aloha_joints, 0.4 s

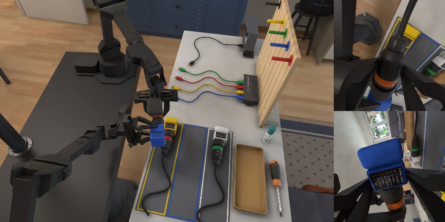R joints 84 50 77 -99 83 37, 320 50 155, 100 8 5, 6 -1 -100, 53. L joints 53 14 95 2 64 -33, 322 115 159, 5 -13 -99, 99 10 4, 38. Camera 399 -417 847, -5 63 -78, 100 8 0
[0.919, 0.240, 1.653, 0.037, 1.115, -0.570, 0.58, 1.458, 0.871, 1.352, -1.732, 1.451, 0.648, 0.80]

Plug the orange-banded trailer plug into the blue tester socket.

[0.916, 0.242, 1.651, 0.037, 1.115, -0.620, 0.42, 1.459, 0.871, 1.349, -1.736, 1.452, 0.591, 0.64]
